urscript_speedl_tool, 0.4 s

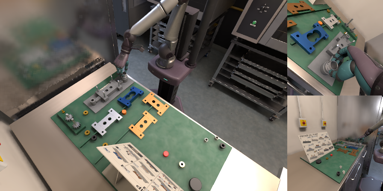R -115 726 738, 0 100 0, -51 0 -86, 23, tips 15 26 124, 24 66 125, 6 64 125, -10 43 56, -22 42 51. Base. Camera 817, 2 79 61, 100 -2 0

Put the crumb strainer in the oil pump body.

speedl(in_tool([0.002, 0.000, 0.023, 0.00, 0.00, 0.00]), a=5)
rq_move(232)
set_thumb([0.000, 0.000, 0.000])
set_index([0.000, 0.000, 0.000])
set_middle([0.000, 0.000, 0.000])
set_ring([0.000, 0.000, 0.000])
set_little([0.000, 0.000, 0.000])
set_base([0.000, 0.000, 0.000])
